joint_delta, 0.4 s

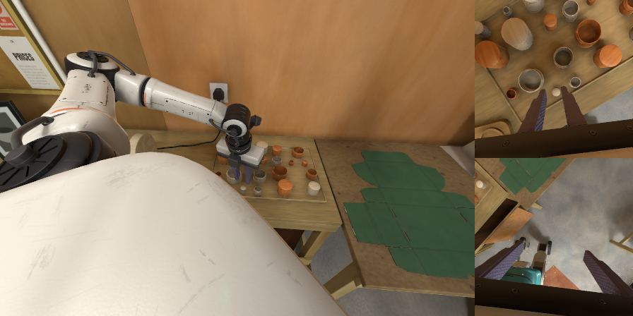R joints 156 33 -124 86 -39 103 -137, 390 -206 1276, 0 0 -100, 0 -100 0, 128. L joints 103 87 -123 124 -111 69 -109, 361 409 859, 15 8 -98, 49 -87 0, 31. Torso joints 385. Base. Head 57 44. Camera 115 69 1358, 39 60 -69, 84 -55 0

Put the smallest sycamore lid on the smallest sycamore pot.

L467478484491471461529500 B500500500
